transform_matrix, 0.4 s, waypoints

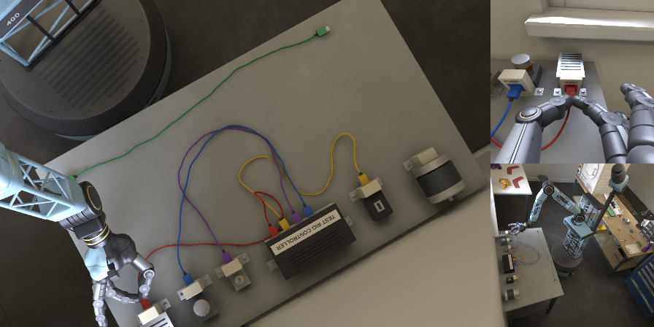R 770 -318 55, 78 -27 -56, -33 -95 0, 0, tips 0 -11 175, 30 94 176, 0 8 177, -30 94 176. Base. Camera 820 -11 1486, -6 6 -100, 72 70 0
matrix: 0.531 -0.327 0.782 0.770 -0.183 -0.945 -0.271 -0.318 0.827 0.001 -0.562 0.055; gripper: 0.000; thumb: 0.000 -0.011 0.175; index: 0.030 0.094 0.176; middle: 0.000 0.008 0.177; ring: -0.030 0.094 0.176
base: 0.000 0.000 0.000

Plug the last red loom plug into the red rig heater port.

matrix: 0.530 -0.330 0.781 0.782 -0.184 -0.944 -0.275 -0.322 0.828 0.002 -0.561 0.057; thumb: 0.000 0.019 0.158; index: 0.030 0.095 0.176; middle: 0.000 -0.034 0.147
